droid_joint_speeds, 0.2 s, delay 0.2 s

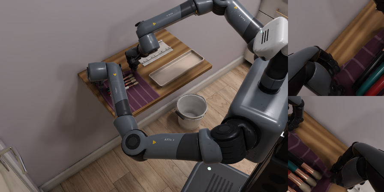R joints 101 50 -100 86 -106 65 -97, 631 -84 889, -3 1 -100, 94 -33 -3, 0, tips 16 38 124, 24 50 125, 6 47 124, -14 43 56. L joints 62 36 -51 77 62 -61 10, 721 75 866, 0 1 -100, -81 58 0, 31, tips 17 -22 123, 26 -70 124, 6 -70 124, -13 -40 67. Torso joints 558. Base. Camera 61 722 1887, 34 -53 -78, -85 -52 -1

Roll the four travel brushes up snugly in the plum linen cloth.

[0.01, 0.01, 0.00, 0.02, 0.00, 0.00, 0.01, 1.00, 0.000, 0.000, 0.000, 0.000, 0.000, 0.000, 0.000, 0.000, 0.000, 0.000, 0.000, 0.000, -0.01, 0.02, 0.01, 0.05, -0.01, -0.02, 0.02, 0.74, 0.004, -0.033, -0.005, -0.001, 0.014, -0.002, 0.000, 0.016, 0.000, 0.001, 0.000, -0.007, -0.001, 0.000, 0.000, 0.00]
